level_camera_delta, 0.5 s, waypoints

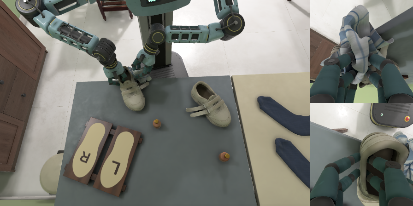R -222 741 441, 0 100 0, 93 0 37, 0, tips 19 -6 130, 19 10 131, -19 6 130, -19 -8 131. L -124 743 474, -46 82 -34, 72 12 -68, 0, tips 19 5 132, 19 -9 132, -19 -7 132, -19 7 133. Base. Camera 795, -6 92 39, 100 6 0

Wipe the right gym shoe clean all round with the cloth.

R502502501500499499500t499524486i500463473m500467473r500536473 L498501496503495502500t500470479i500541468m500539468r500460468 B500500500
